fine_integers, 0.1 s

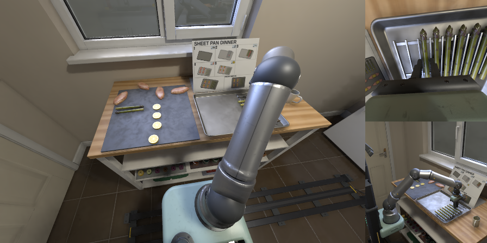R 520 -362 31, 0 0 -100, -100 0 0, 20. Base. Head -8 51. Camera 8 139 517, 63 -9 -77, -15 -99 0
51991,-36218,3099,-22201,22218,19,1956,0,0,0,-1465,8846

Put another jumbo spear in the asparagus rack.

52024,-34899,7147,-22195,22208,-38,1956,1,-5,0,-1456,8846
